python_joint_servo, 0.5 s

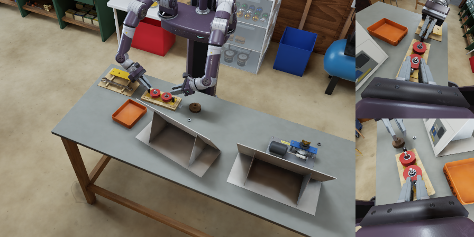R joints 10 50 42 58 -110 -59 -144, 536 -89 75, 15 79 -59, 98 -18 0, 14. L joints 9 42 50 53 -109 -63 -141, 537 73 112, 15 -83 -54, -98 -18 -1, 23. Torso joints 786. Base. Camera 1767 636 1452, -60 -26 -76, -41 91 1
right.servo_j([0.174, 0.871, 0.728, 1.004, -1.920, -1.034, -2.509])
right.gripper.move(0.014)
left.servo_j([0.155, 0.736, 0.874, 0.926, -1.898, -1.099, -2.460])
left.gripper.move(0.023)
torso.move(0.786)
base.move(0.000, 0.000, 0.000)

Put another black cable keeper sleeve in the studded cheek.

right.servo_j([0.174, 0.910, 0.725, 0.978, -1.915, -1.031, -2.520])
right.gripper.move(0.000)
